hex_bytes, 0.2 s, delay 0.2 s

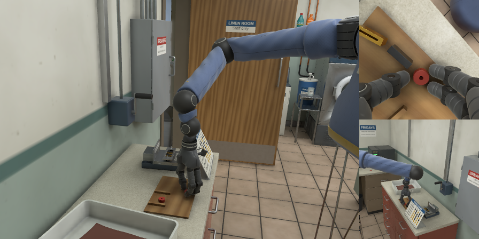R 49 620 1036, -1 100 -1, 50 0 -87, 28, tips 0 -26 176, 15 24 178, -15 24 178. Camera 650, 1 30 95, 100 -3 0

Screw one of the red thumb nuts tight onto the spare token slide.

7FF800800800800800E7C80081F8018007DD8008007D1801
